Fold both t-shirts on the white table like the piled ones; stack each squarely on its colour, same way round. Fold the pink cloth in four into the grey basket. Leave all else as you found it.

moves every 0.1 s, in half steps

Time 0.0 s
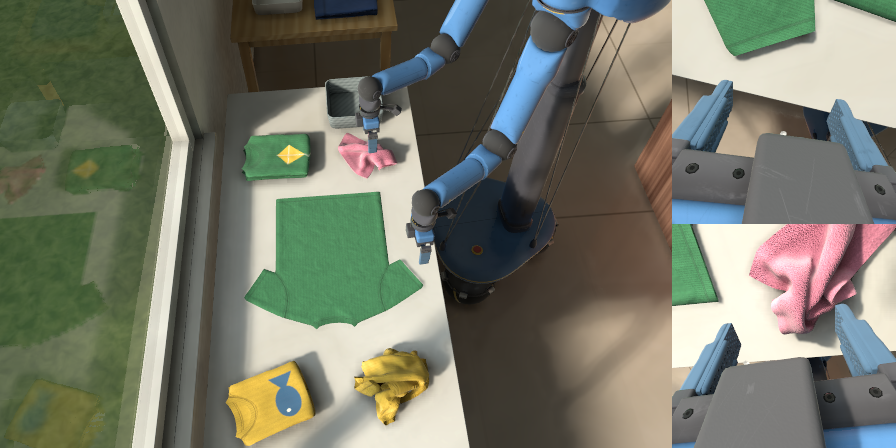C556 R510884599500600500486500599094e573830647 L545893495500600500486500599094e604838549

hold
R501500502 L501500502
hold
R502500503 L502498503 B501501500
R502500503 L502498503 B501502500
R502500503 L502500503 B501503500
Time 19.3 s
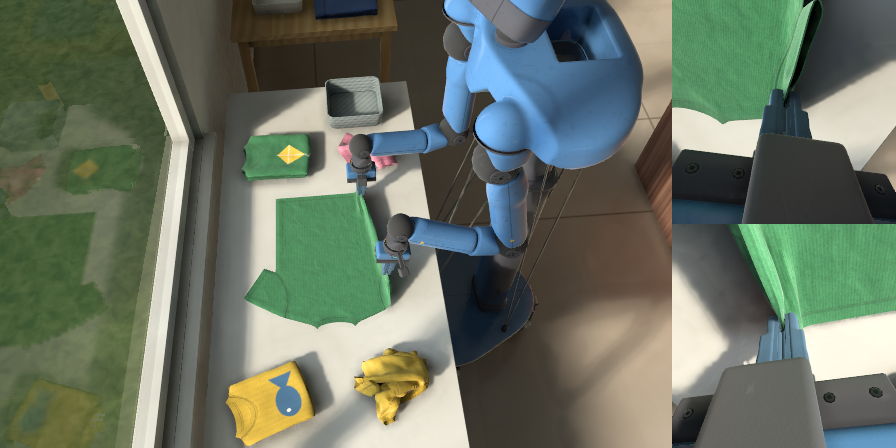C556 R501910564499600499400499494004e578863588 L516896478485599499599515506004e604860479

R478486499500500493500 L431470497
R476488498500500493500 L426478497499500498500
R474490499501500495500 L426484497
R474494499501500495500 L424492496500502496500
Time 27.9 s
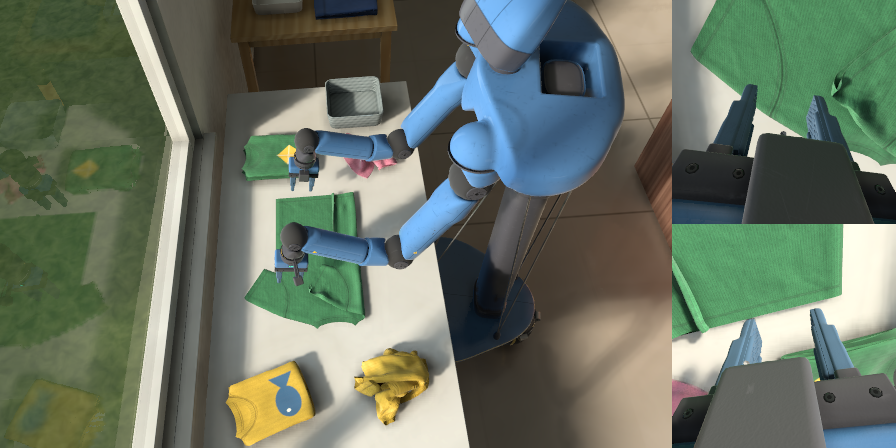C556 R451898560484599499402484494050e534867578 L445898474483599499598517506050e527874480

hold
hold
hold
R491498501501500497500 L486498499501500497500
R481492500500500493500 L469492499500500493497
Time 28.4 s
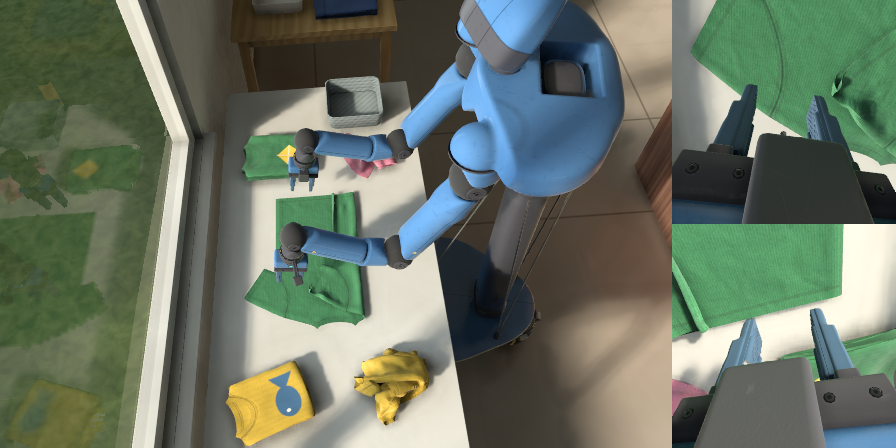C556 R451898560484599500401484494050e533866578 L444898474484599499598516506050e526873480

R474488499501500490500 L455490499501500490500
R469488499500500488497 L449488500500500488500
R468488500500500488500 L445486498500500488500
R467486499500500488500 L442484497500500488500
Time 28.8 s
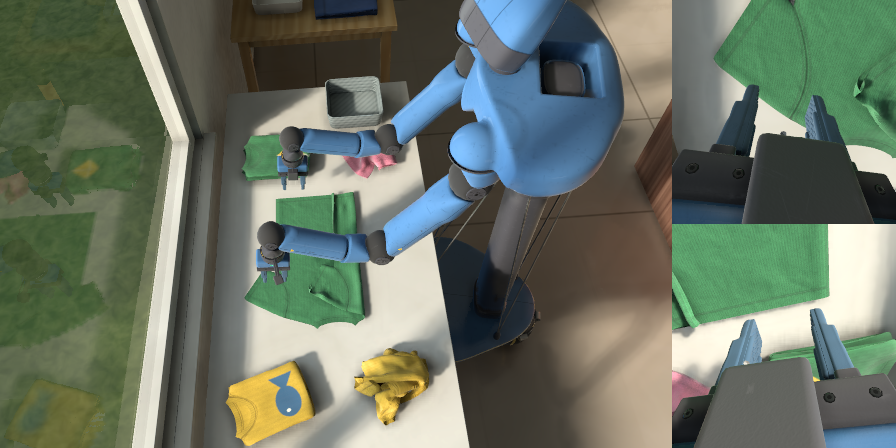C556 R445896560492600500400492494050e523858577 L434896473491600499599509506047e512864479

R465484500500500488500 L441484498502500487500
R465484500500500488500 L440484501502500487497
R467486499500500488500 L443484499500500488500
R469486499500500488500 L448486498500500488500
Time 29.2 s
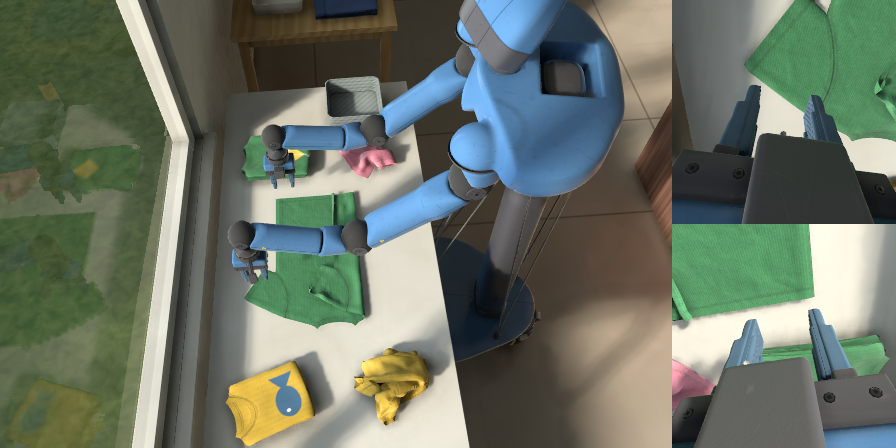C556 R436892560503600500400503494047e512846575 L420892473503600500600497506044e497848478

R472488500501500490500 L455488499501500490500
R479490501500500493500 L465490500500500493500
R491494501500500496497 L481494500
hold
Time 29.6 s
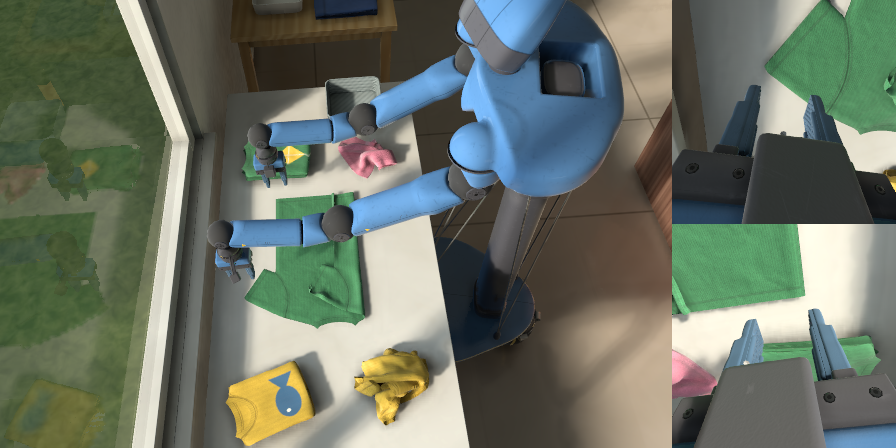C556 R432891560509600501401509494047e505833575 L412890472509600501599491506044e486831478

hold
hold
hold
hold
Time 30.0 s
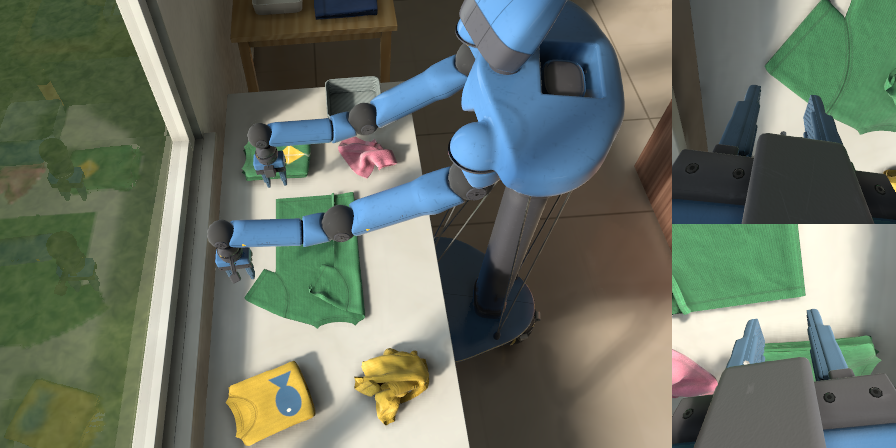C556 R432891560509600501401509494044e505833575 L412890472509600501599491506044e487831478

hold
hold
R500502500e500508500 L502504499e500506500
R500514500e500518500 L502514499e500516500
R500530500e500532500 L500530500e500530500
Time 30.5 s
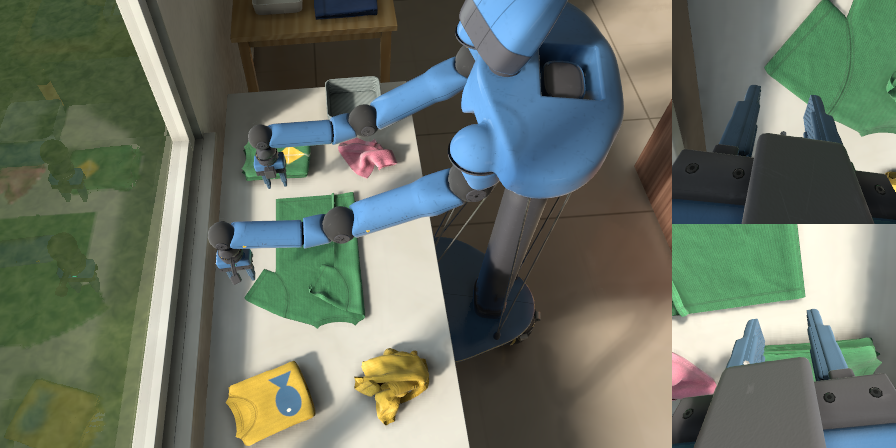C556 R432893560509600501401509494044e505835575 L412893472508600501599491506044e487833478

R500544500e500542500 L500544500e500540500
R500552500e500544500 L500552500e500542500
R500548500e500542500 L500548500e500540500
R500542500e500542500 L501542502e500540500
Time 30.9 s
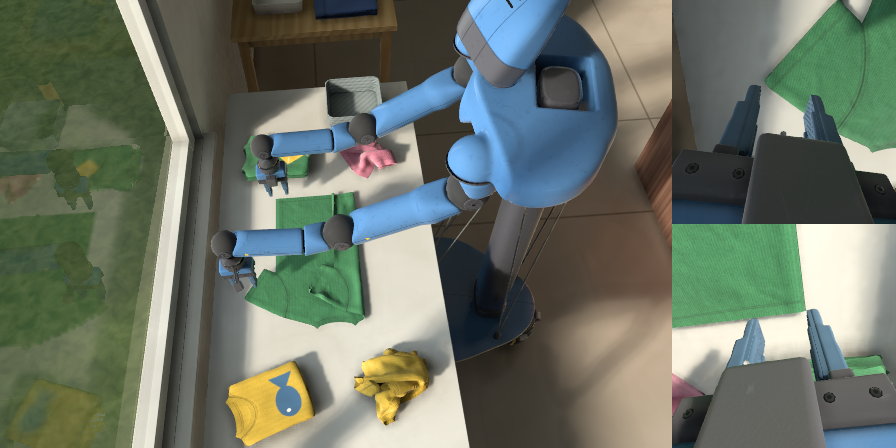C556 R432904560509600501401509494044e505844575 L412904472509600501599491506044e487842478

R502540499e500542500 L503540501e500540500
R502538499e500540500 L503538501e500538500
R500534500e500538500 L500534500e500536500
R500532500e500540500 L500532500e500538500
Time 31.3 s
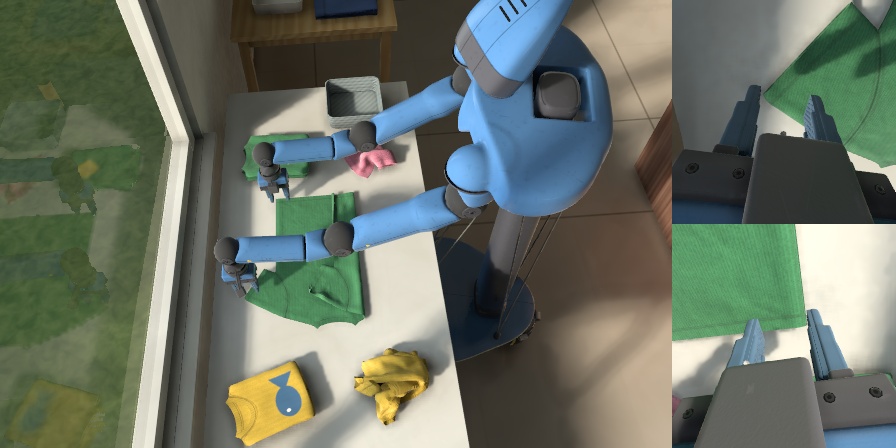C556 R432912560509600501401509494044e505853575 L412912472509600501599491506044e487850478

R500524500e500540500 L500524500e500538500
hold
hold
hold
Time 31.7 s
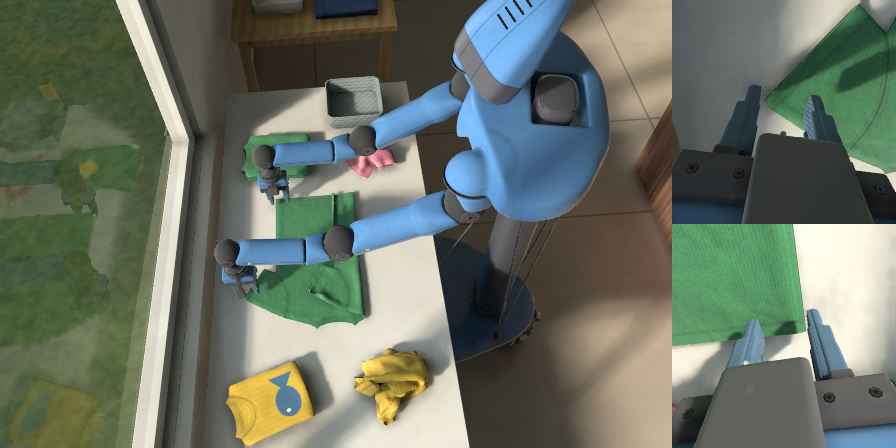C556 R432914560509600501401509494044e505858575 L412914472509600501599491506044e487855478

hold
hold
R500508500 L503508501
R500516500 L504516500500502500500
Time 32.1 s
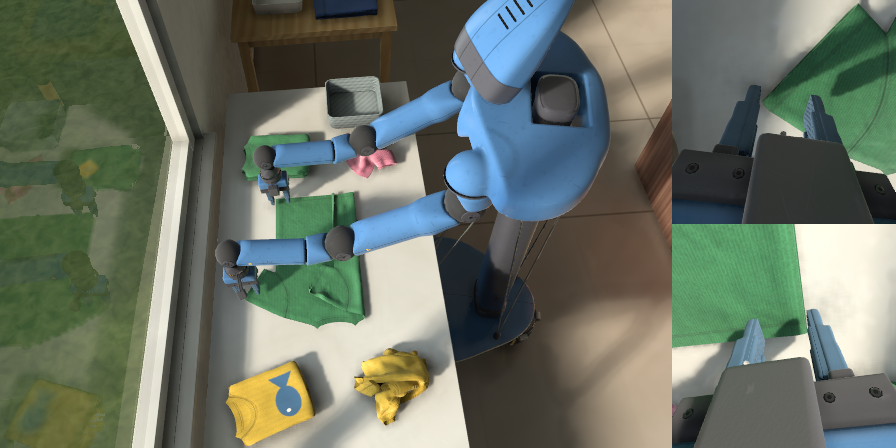C556 R432915560509600501401509494044e505858575 L412915472509600501599491506044e487856478

R500518500 L504518500
R501516502 L504516500
R501510502 L504510500
hold
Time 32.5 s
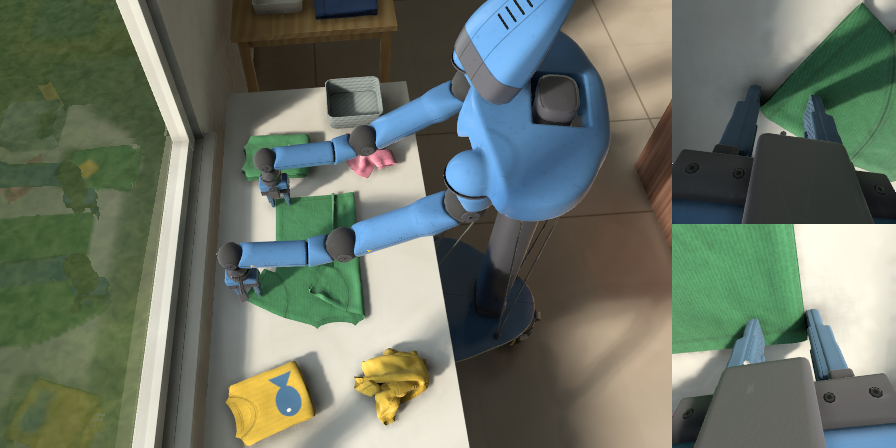C556 R432918560509600501401509494044e505858575 L413918472508600501600492505044e488858478

R500500500500502500500
hold
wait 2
R502500499 L501502502
R502502499 L501506502
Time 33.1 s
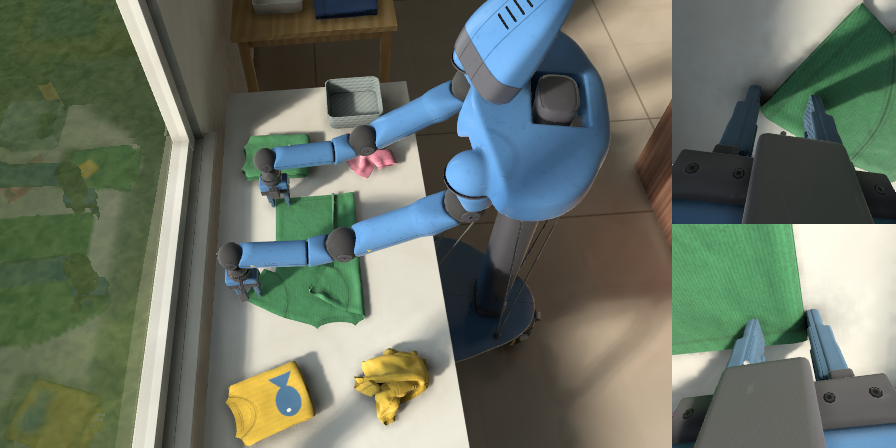C556 R432918560509600500401509495044e505858575 L413918472508600500600492505044e488858478

R502504499 L502508499
R500504500 L502508499
hold
R498504501
L503510501
R500506500500500500493 L503510501501500497490
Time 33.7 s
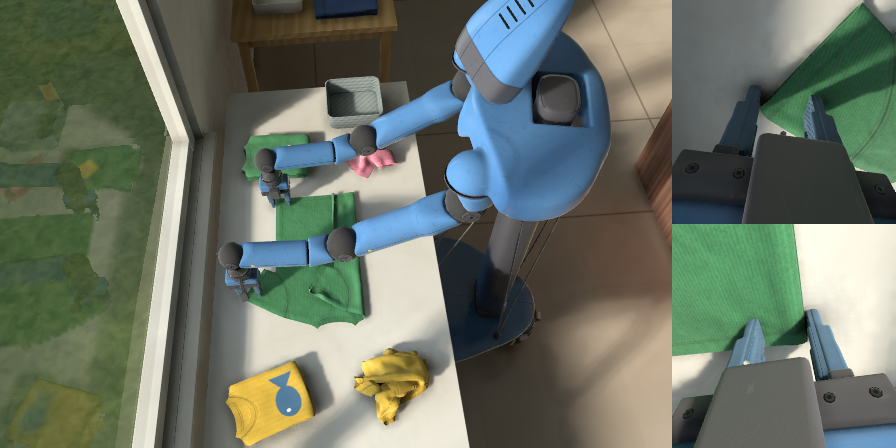C556 R432919560509600500401509495043e505858575 L413919472508600500600492505044e488858478

R503506501 L503510501501500497490
R503506501500500500490 L505510501
R505506501 L509508499
R507506500501500497490 L509508499501500497490
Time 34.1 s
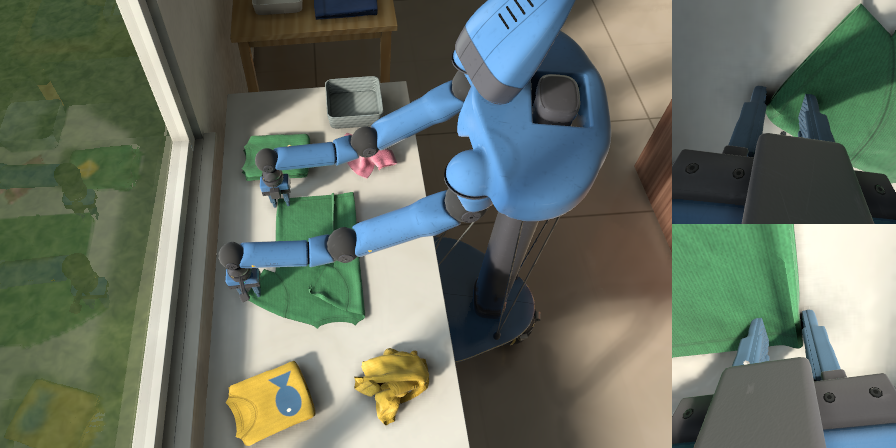C556 R432919560507600500400507495034e506860575 L413919472508600500600492505035e488859478

R509504499501500497492 L509508499501500497490
R510504501501500497490 L510508501
R509504499 L510508501
R507504500499500498492 L509506499
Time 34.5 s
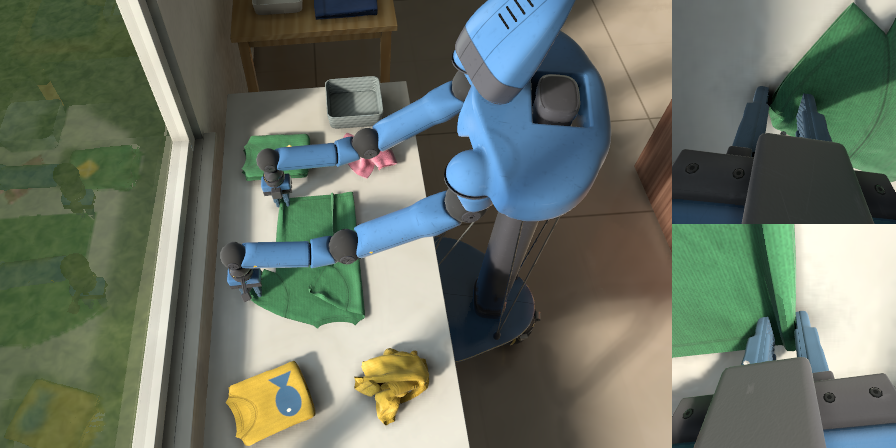C556 R434919560508600501400508495023e507862575 L415919473508600500600492505025e489861478

R507504500 L507506500501500497490
R505504501500500500496 L507508500500500500490
R507504500 L507506500500500500497
R507506500502500499494 L507506500502500499493
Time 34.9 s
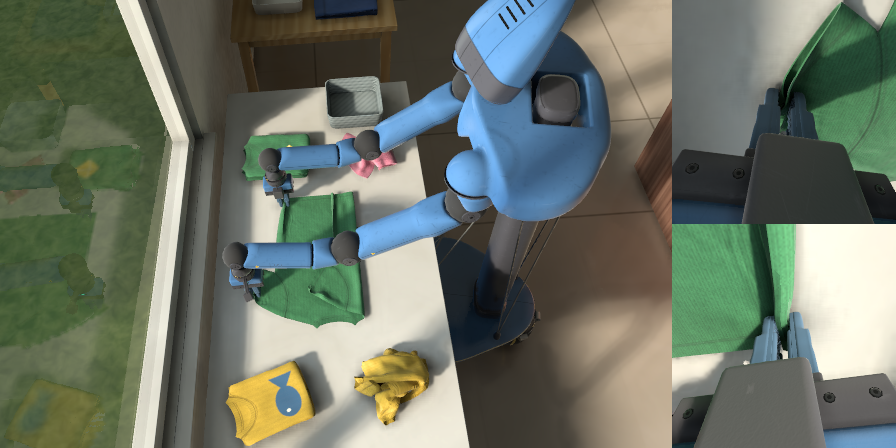C556 R435919560508600500400508495012e509864575 L416919473508600500600492505012e491863478

R507506500502500499494 L507506500501500497494
R507506500 L507506500
R504506500499500498500 L505508501500500500500
hold
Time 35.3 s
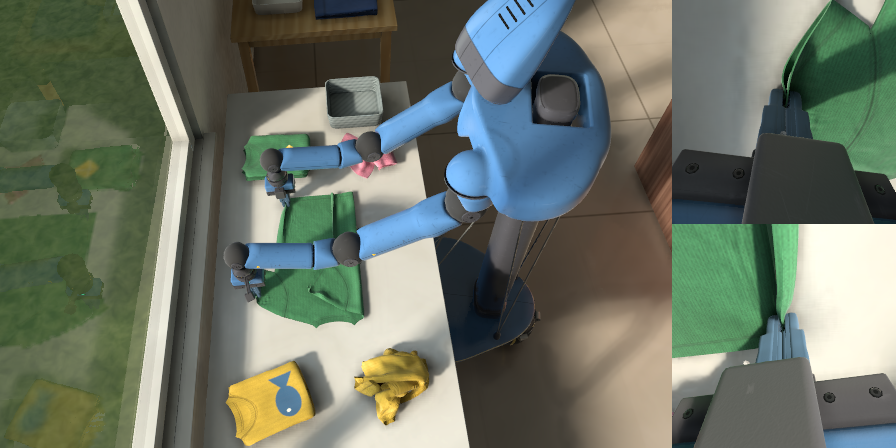C556 R436919560508600501400508495004e510866575 L417919473509600501600491505005e492865478

hold
hold
R503500501500498504500 L507494500500500507500
R505496501501498509500 L512482500498498517500
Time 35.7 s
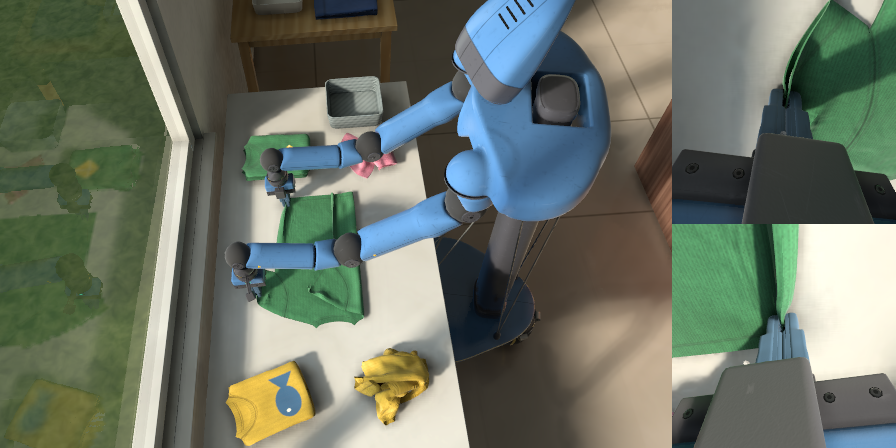C556 R437919560507600501400507494004e510867575 L418918473506600500600494505005e494868478

R507490500500500512500 L519470500498498524500
R509484499498500513500 L523460500499500526500
R510482501499500514500 L529456502498500529500
R512482500500500516500 L533456501499500533500
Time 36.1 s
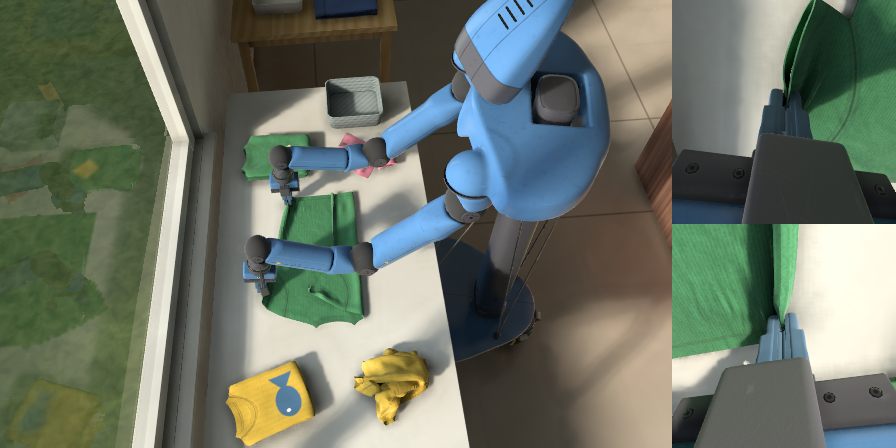C556 R438916560498600500400498494004e516875576 L423910473486599499599514506005e505882479

R514482501498500517500 L540456502499500533500
R517482502498500517500 L548456502498500532500
R518482503500500519500 L553458503499500526500
R519484500500500519500 L553462503499500522500
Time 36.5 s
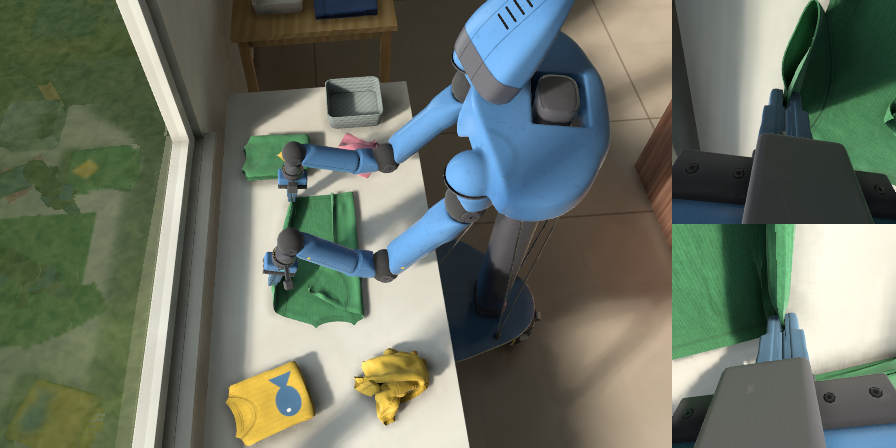C556 R442912561484599499401484494004e524883577 L433901474463593498593537505005e519893480

R512490500 L533476501500500512500
R504498500499500503500 L512492500
L500502500500500500500
hold
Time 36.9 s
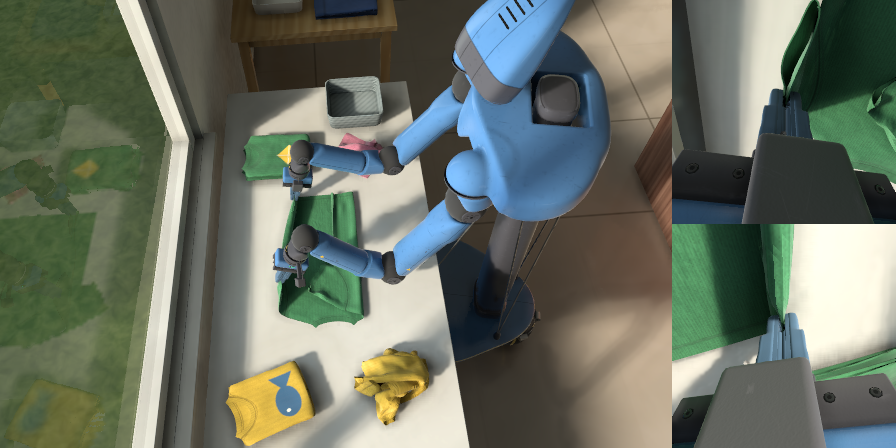C556 R443911561479598499402479494004e527886577 L437898474458591498591542505005e523896480

hold
hold
R500498500
hold
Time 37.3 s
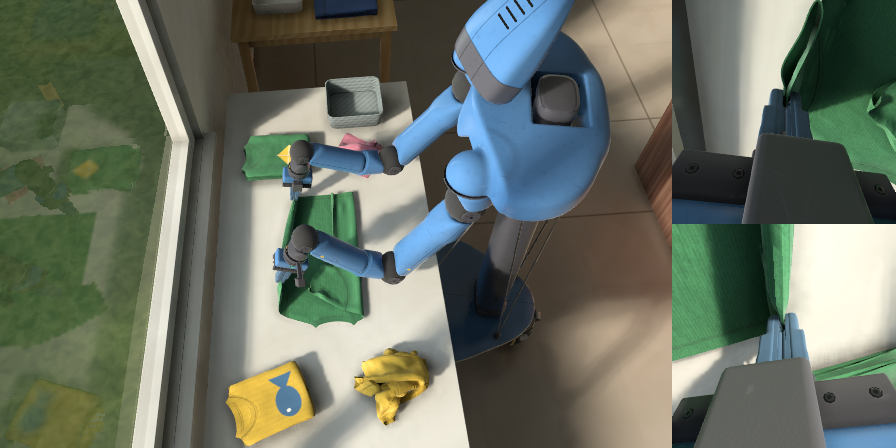C556 R443911561479598499402479494004e527886577 L437898474458591497591542505005e523896480

hold
hold
hold
R500500500
Re503496501 L500500500e504496500
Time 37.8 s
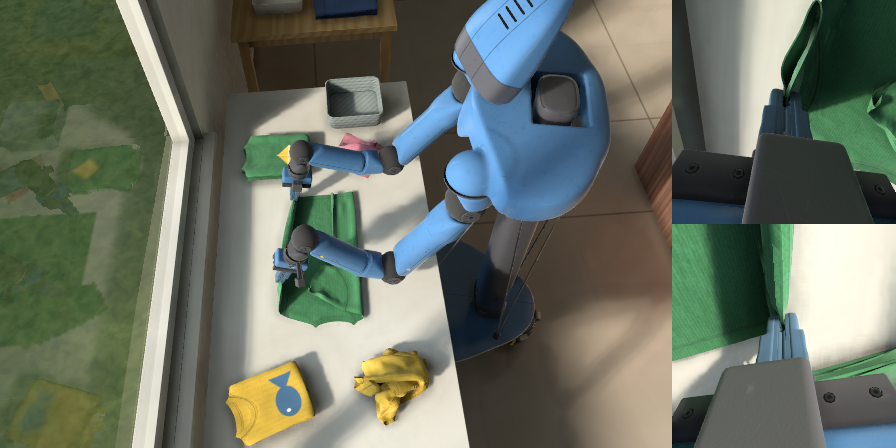C556 R443911561479598499402479494004e527886577 L437898474458591497591542505005e523896480

Re505490501 Le507490500
Re508486502 Le512486500
R502502499e510482501 Le514484501
Re510478501 Le517480502
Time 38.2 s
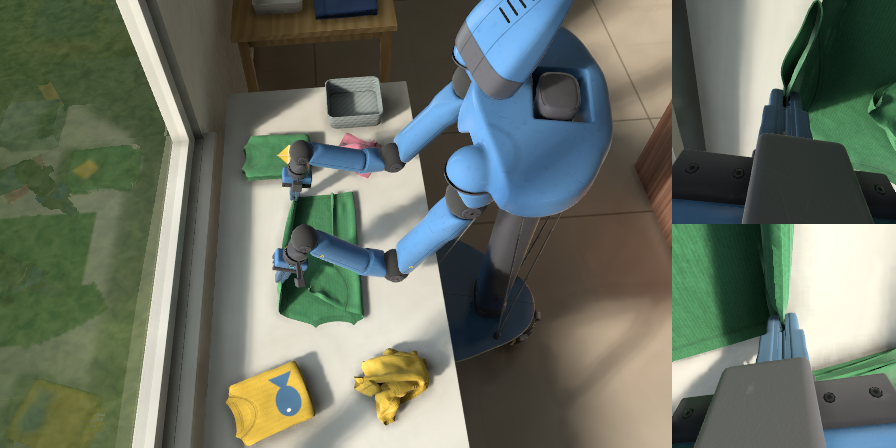C556 R443911561479598499402479494004e528883577 L437898474458591497591542505005e525893480

Re511474503 Le520476502
Re511470503 L500502500e522472501
Re511468503 Le522470501
Re511468503 Le520468502
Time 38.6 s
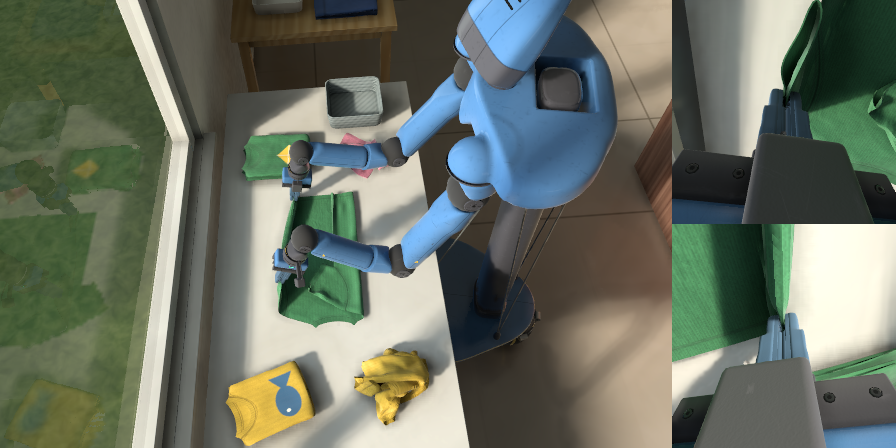C556 R443911561479598499402479494004e530876578 L437898474458591497591542505005e529887481

Re511468503 Le519468500
Re508466502 Le519468500
Re508468502 L500498500e517468502
R500498500e505470501 Le514472501
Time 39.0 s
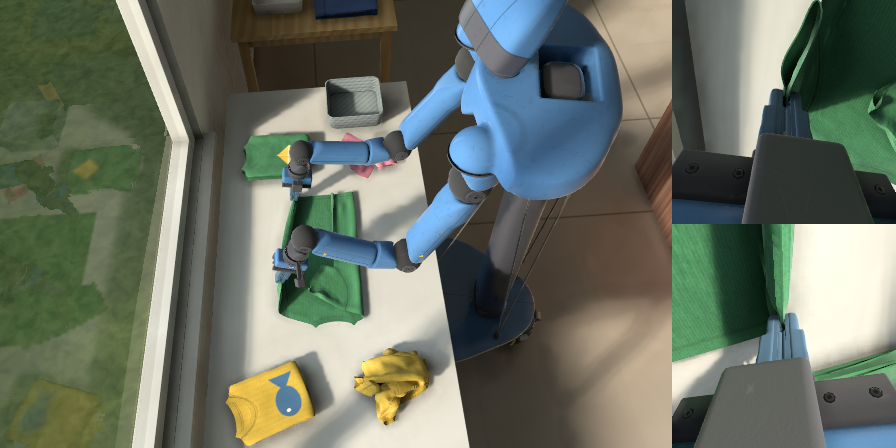C556 R443911561479598499402479494004e532869578 L437898474459591497591542505005e533880481

Re505474501 Le512476500
R500498500e505478501 L500498500e510480501
Re503484501 Le507484500
R501498502
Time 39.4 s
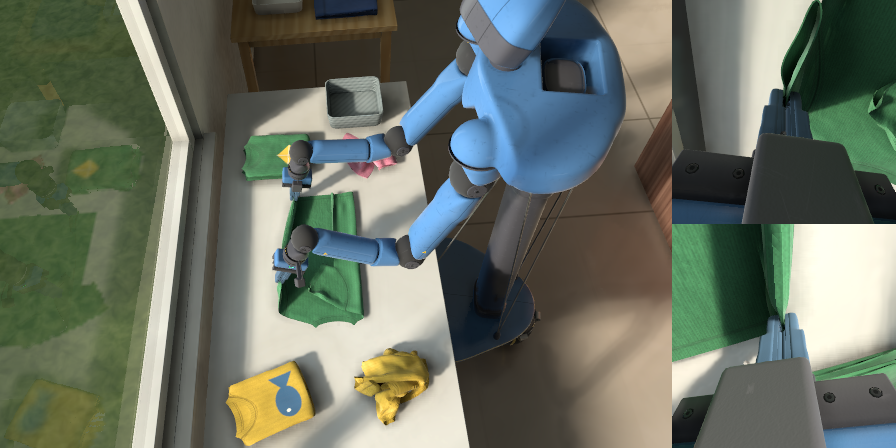C556 R443911561479598499402479494004e533864578 L437898474458591497591542505005e535875481

hold
R500498500
L500496500
hold
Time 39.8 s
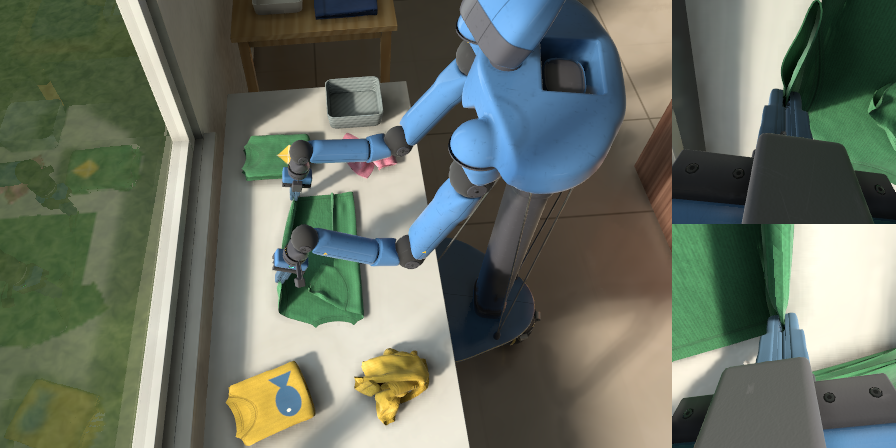C556 R443911561479598499402479494004e533864578 L437898474458591497591542505005e535875481

hold
hold
R510490501499500510500 L532482502500500504500
R519482500500500519500 L562466503500500512500
R526482501500500523500 L576468504498500513500
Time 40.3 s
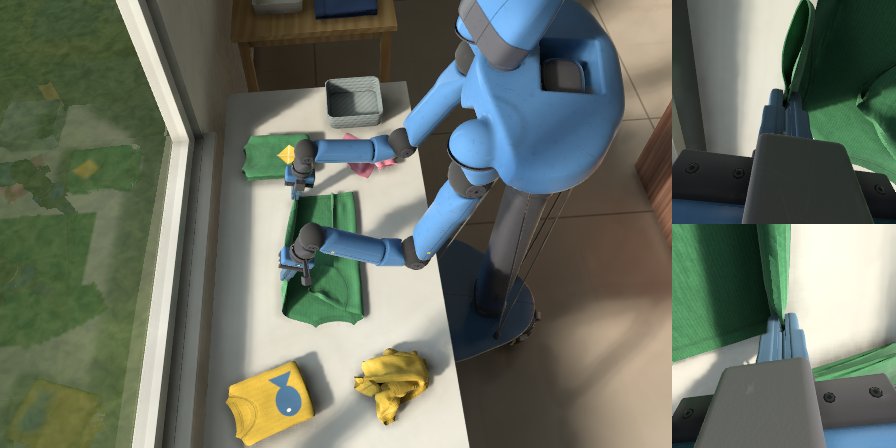C556 R445910561473596498404473494004e538867579 L443895474455589497589545505005e542877481

R529486502500500523500 L579480504499500510500
R529494502499500522500 L577492505501502509500
R524498502499500522500 L575500505501502509500
R524502502499500522500 L571510502500500507500
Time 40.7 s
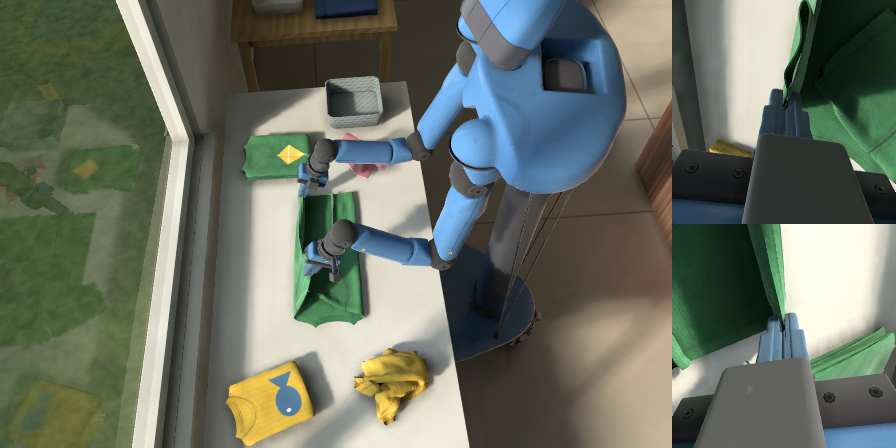C556 R451908561457590498410457495004e552874582 L460892475448585498585552504005e561881483

R524504502498500520500 L571516502
R523506500498500520500 L567522503499500503500
R522508501501500521500 L562528503
R519510500500500519500 L555534502
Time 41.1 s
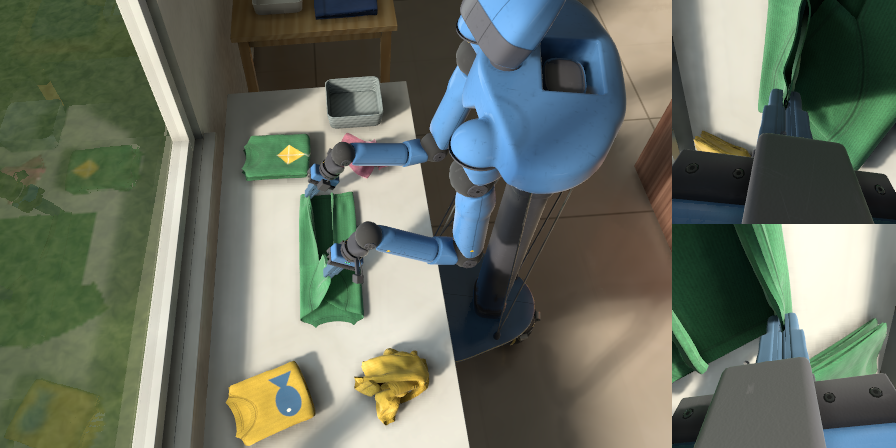C556 R456909561443582497418443495004e564879584 L475897476446584497584554504005e579881485

R516512500500500519500 L548536502501500502500
R513512502500500519500 L540536502
R513512502498500517500 L536538502
R510512501499500514500 L531538501
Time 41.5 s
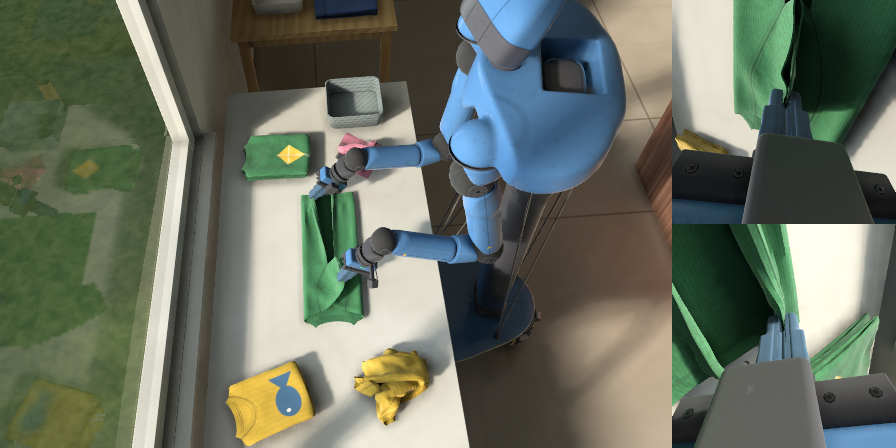C556 R459911562434575496425434496004e574881587 L484904477445584497583555504005e593878486

R507512500501500513500 L524534502499500503500
R504512500500500512500 L517530502
R504510500499500510500 L514528501
R504504500 L507516500
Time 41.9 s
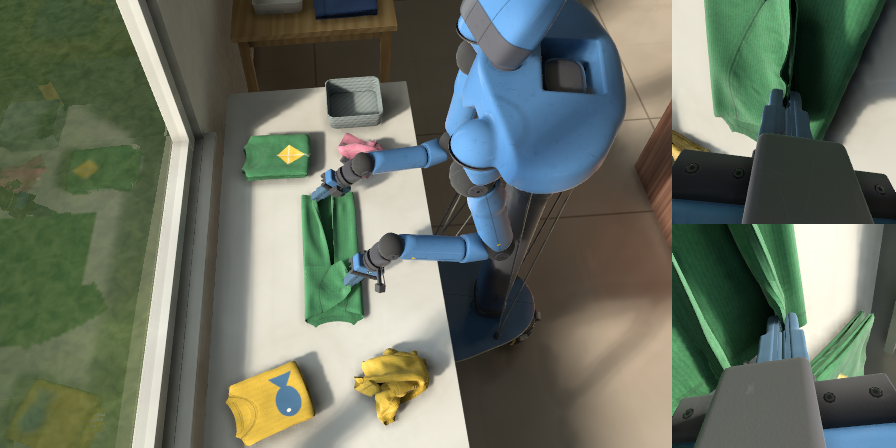C556 R461914562426567496433426496004e580881588 L489912477444583497583556504005e600876487

R503502501499500503500 L503504501
L500500500
hold
hold
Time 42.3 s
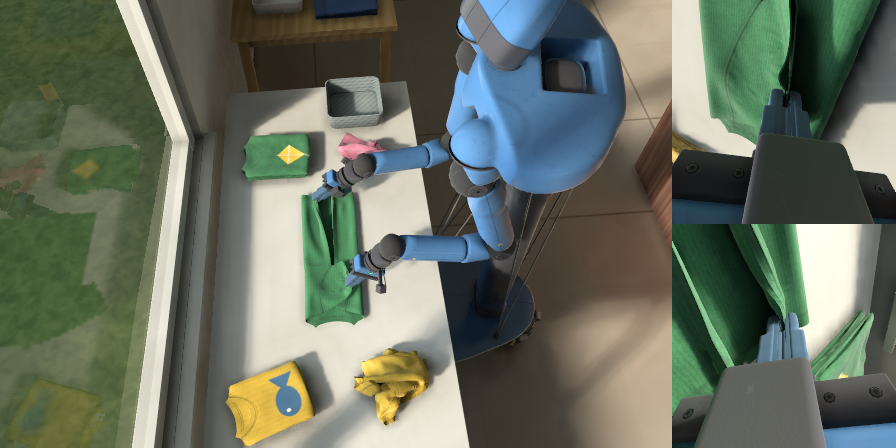C556 R461914562425567496434425496004e581881589 L489913477444583497583556504005e601876487

hold
R500498500500500500505 L500498500500500500505
R497496499500500500513 L500498500500500500512
R497494499 L498496501
R500496500500500500514 L498496501500500500515
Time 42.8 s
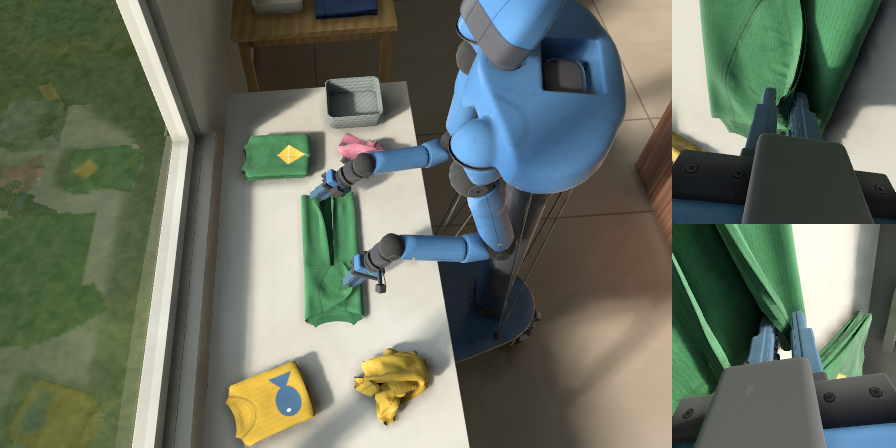C556 R461914562425566496434425496017e580881588 L489913477444583497583556504017e600876487

R503496501 L500496500499500498500
R503494501 L504496500500500496500
R507492500 L513494499502498492500
R514492501 L523494500502498487500
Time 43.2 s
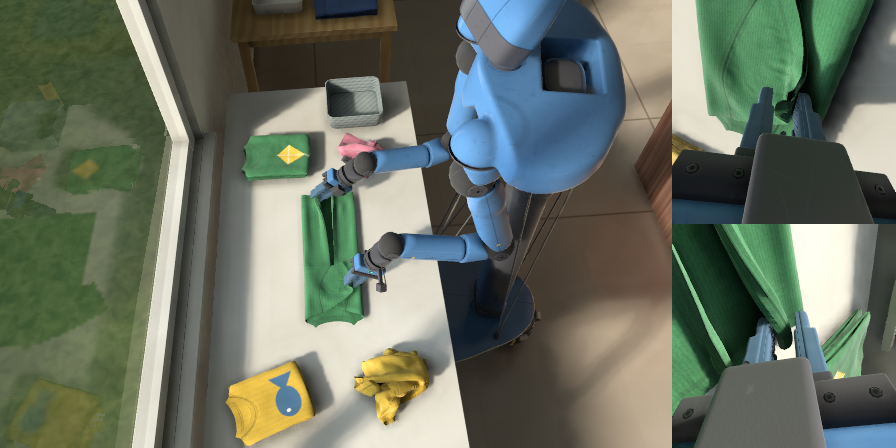C556 R462912562425567496434425496022e581881589 L491911477448586497585552505022e600876487

R522490501 L531492501501500486500
R526490501 L536492502499500487500
R531490501 L536492502499500487500
R531488501500502500500 L532492502501500486500
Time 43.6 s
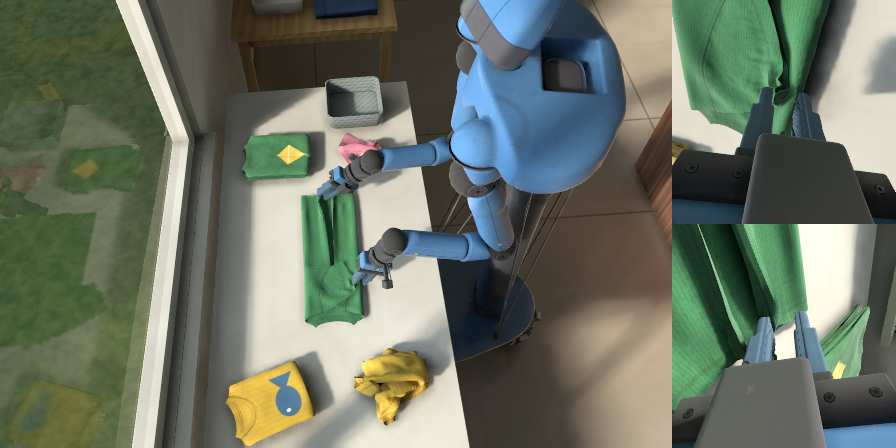C556 R468910562425567496434425496022e586881590 L498910477457590497590543505022e601876487

R527488503496504498500 L519490500502502487500
R525486504492506495504 L505490501499506491504
R527482507489512493500 L494488506499510494500
R528476509486516492507 L487484510498514497507
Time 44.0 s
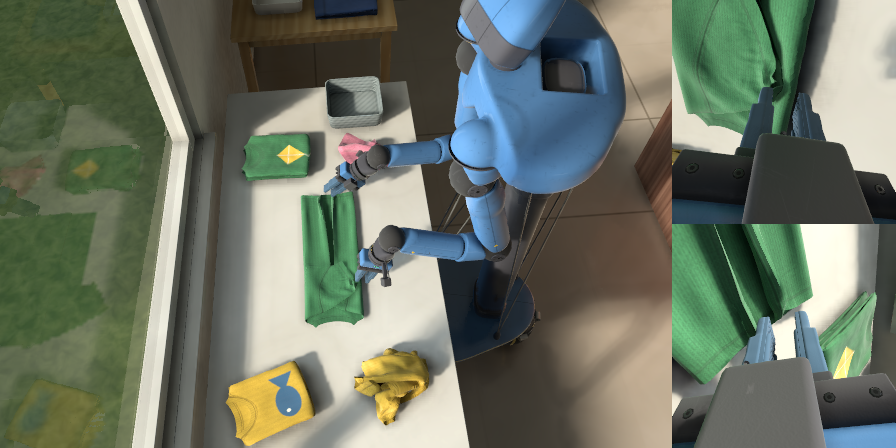C556 R473907563427569496431427504022e590881592 L500908478463593499593537501022e597877486

R528470512483518491500 L480482514498514497500
R529468513482520490503 L475482517498514497505
R525468515482520490500 L473482521499516498500
R523470515483518491503 L471484522499516498503
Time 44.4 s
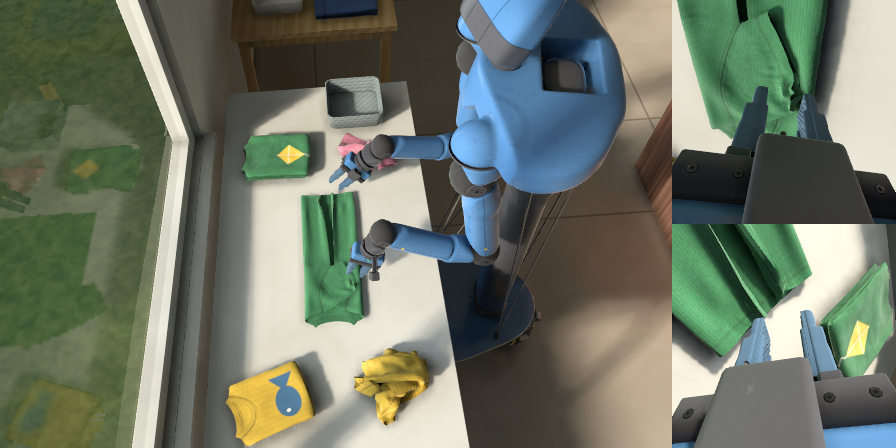C556 R480900566433574497428435525035e591881592 L494903482465594502593535489035e589879485

R517472513483518491500 L472488523499516498500
R513476511483520491500 L474492522497516499500
R508480509484522493500 L477496523496516498500
R505484509485524495500 L477498523496516498503
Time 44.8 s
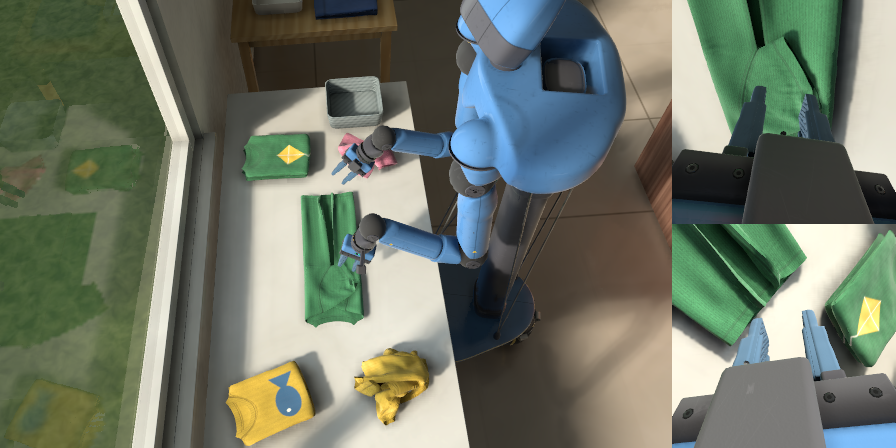C556 R482895569436577498430444544035e590881592 L488902487467594504591533476038e581881483

R502484508485524495500 L479498524497518499500
R502484508486524496504 L479500524497518499500
R502484508486524496500 L480500526497518499500
R504486507486524496505 L480500526496518498503
